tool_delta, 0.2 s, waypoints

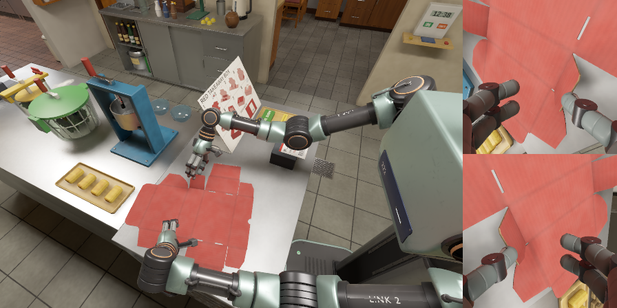R -151 711 502, -31 79 -52, -39 -61 -69, 42, tips 0 -31 145, 12 28 147, -12 28 147. L -195 711 255, -11 79 60, 13 61 -78, 41, tips 0 30 146, 12 -28 146, -12 -28 146. Base. Camera 796, -1 76 65, 100 1 0

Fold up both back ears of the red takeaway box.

R488480481499501501496t500503499i500500500m500500500 L488521480501500498497t500498499i500500500m500500500 B500500500
